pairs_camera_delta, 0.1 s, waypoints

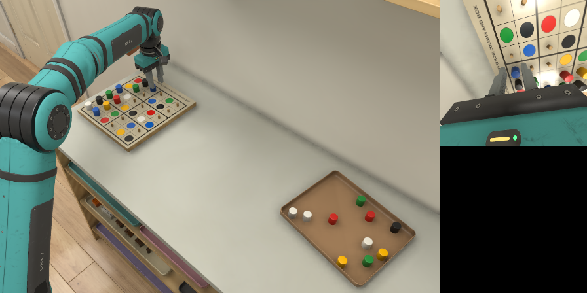R -220 -222 1327, 0 69 73, -67 54 -51, 31. Camera 886, 0 -69 -73

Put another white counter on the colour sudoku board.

position x=+82 y=+54 z=-61 rotation rx=-0.1 ry=+0.0 rz=+0.0
